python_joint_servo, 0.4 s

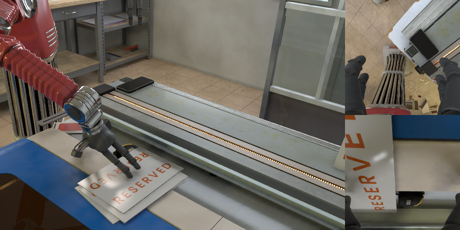R joints 18 93 -46 69 -53 59 6, 360 -692 892, 24 25 -94, -74 68 -1, 126, tips 18 -101 127, 18 101 129, -18 101 130, -18 -101 130. L joints 111 1 -87 77 -72 97 -13, 462 -92 1186, 0 0 -100, 0 -100 0, 126, tips 18 74 147, 18 -74 147, -18 -74 147, -18 74 147. Torso joints 485. Camera 405 -1597 1529, 14 87 -47, 99 -13 4
right.servo_j([0.321, 1.622, -0.811, 1.211, -0.927, 1.028, 0.101])
right.gripper.move(0.126)
right.move_thumb(0.018, -0.101, 0.127)
right.move_index(0.018, 0.101, 0.129)
right.move_middle(-0.018, 0.101, 0.130)
right.move_ring(-0.018, -0.101, 0.130)
left.servo_j([1.945, 0.014, -1.525, 1.335, -1.250, 1.696, -0.221])
left.gripper.move(0.126)
left.move_thumb(0.018, 0.074, 0.147)
left.move_index(0.018, -0.074, 0.147)
left.move_middle(-0.018, -0.074, 0.147)
left.move_ring(-0.018, 0.074, 0.147)
torso.move(0.485)

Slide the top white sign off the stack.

right.servo_j([0.394, 1.520, -0.729, 1.170, -1.095, 1.191, -0.007])
right.move_index(0.018, 0.102, 0.128)
right.move_middle(-0.018, 0.102, 0.128)
right.move_ring(-0.018, -0.102, 0.128)
left.servo_j([1.945, 0.012, -1.525, 1.333, -1.249, 1.696, -0.222])
